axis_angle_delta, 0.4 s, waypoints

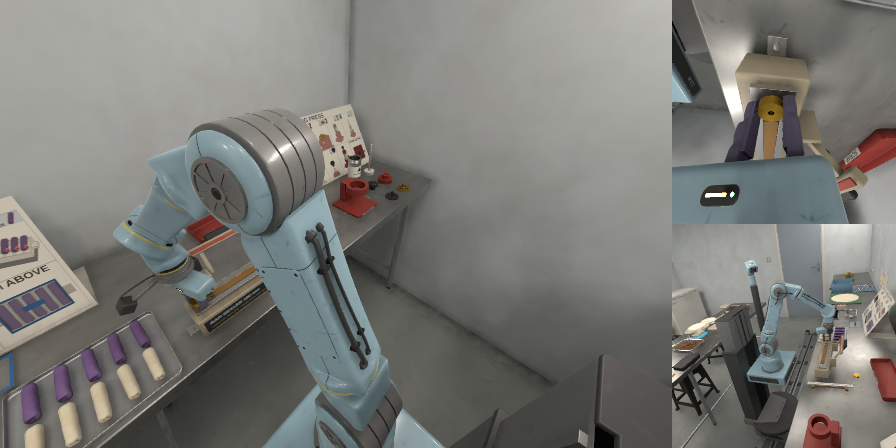R 457 101 81, 0 0 -100, 94 34 0, 26. Base. Camera -2 121 550, 53 -58 -62, -74 -68 0

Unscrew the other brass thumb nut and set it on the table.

position: -0.8 0.8 0.0; rotation: 0.00 0.00 1.00 49.4; gripper: 0.0
base: 0.0 0.0 0.0
